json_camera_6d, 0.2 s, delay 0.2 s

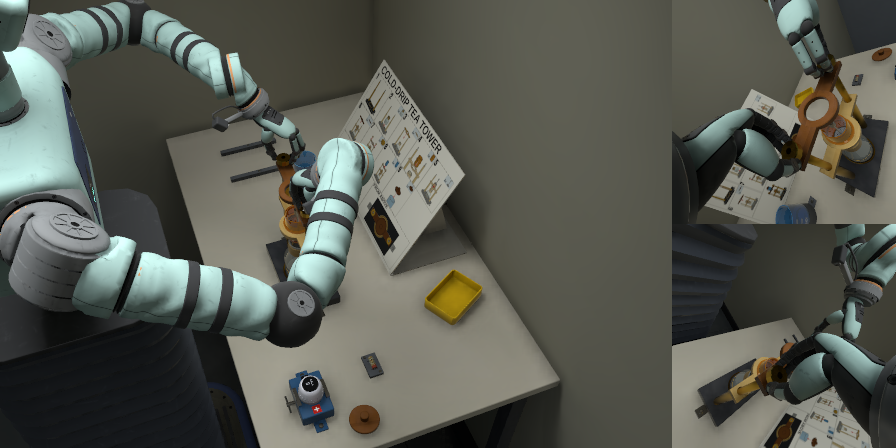R -53 -28 1306, 1 67 74, -63 -57 53, 21, tips 13 23 104, 18 57 105, 3 56 105. L -106 -134 1402, 0 66 75, -98 -13 12, 20, tips 12 -23 104, 17 -57 106, 3 -55 105. Base. Camera 2012, -1 -67 -75
{"right": {"position": [-0.053, -0.028, 1.306], "rotation": [-0.774, 0.476, -0.418, -0.633, -0.568, 0.527], "gripper": 0.021, "thumb": [0.013, 0.023, 0.104], "index": [0.018, 0.057, 0.105], "middle": [0.003, 0.056, 0.105]}, "left": {"position": [-0.106, -0.134, 1.402], "rotation": [-0.176, 0.741, -0.648, -0.984, -0.131, 0.116], "gripper": 0.020, "thumb": [0.012, -0.023, 0.104], "index": [0.017, -0.057, 0.106], "middle": [0.003, -0.055, 0.105]}, "base": [0.000, 0.000, 0.000]}

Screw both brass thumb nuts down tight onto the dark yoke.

{"right": {"position": [-0.054, -0.028, 1.307], "rotation": [-0.995, -0.063, 0.073, 0.096, -0.741, 0.665], "gripper": 0.005, "thumb": [0.015, 0.041, 0.099], "index": [0.017, 0.044, 0.102], "middle": [0.003, 0.050, 0.103]}, "left": {"position": [-0.108, -0.135, 1.402], "rotation": [-0.819, 0.432, -0.379, -0.574, -0.615, 0.540], "gripper": 0.005, "thumb": [0.015, -0.039, 0.099], "index": [0.018, -0.042, 0.101], "middle": [0.004, -0.047, 0.102]}, "base": [0.000, 0.000, 0.000]}
